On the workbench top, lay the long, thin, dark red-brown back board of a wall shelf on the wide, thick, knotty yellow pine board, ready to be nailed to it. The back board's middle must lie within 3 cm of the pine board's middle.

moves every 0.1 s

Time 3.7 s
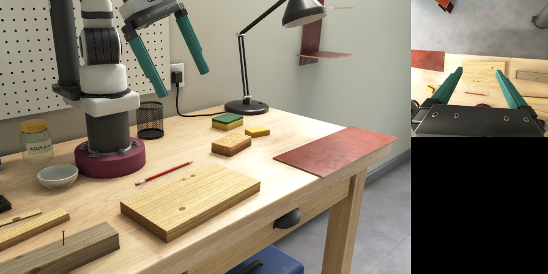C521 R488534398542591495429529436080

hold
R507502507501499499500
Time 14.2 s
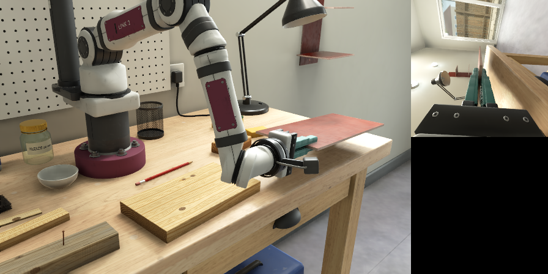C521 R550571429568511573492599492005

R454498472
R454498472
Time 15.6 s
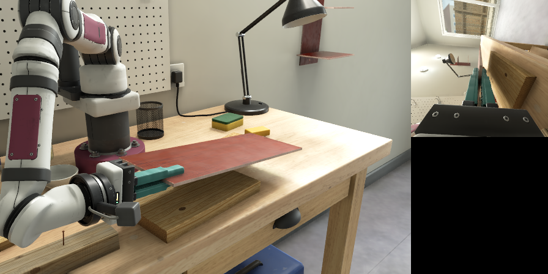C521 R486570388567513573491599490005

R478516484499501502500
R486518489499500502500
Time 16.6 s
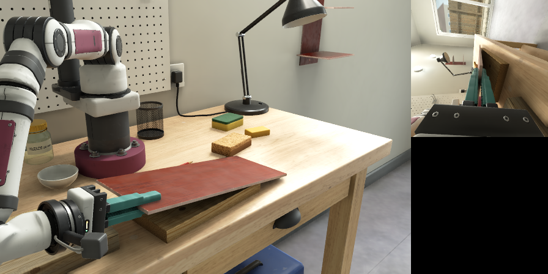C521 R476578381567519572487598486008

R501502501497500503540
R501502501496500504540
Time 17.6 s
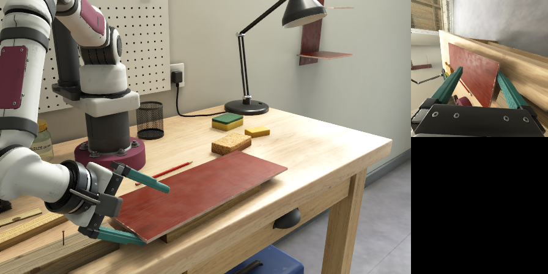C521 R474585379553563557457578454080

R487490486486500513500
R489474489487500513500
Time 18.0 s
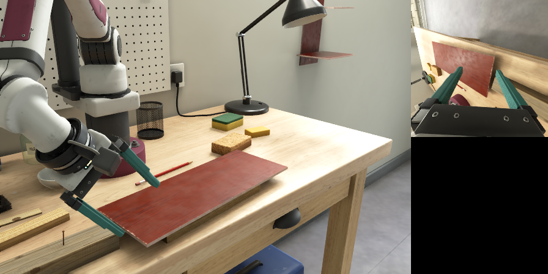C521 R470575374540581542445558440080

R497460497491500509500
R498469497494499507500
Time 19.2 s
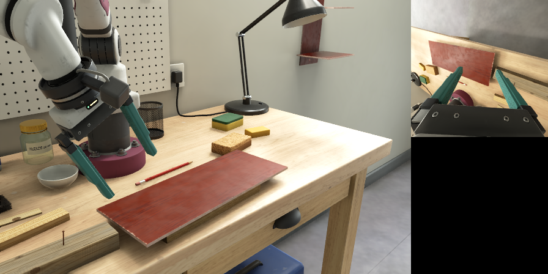C521 R469562373531589534440546434080

done
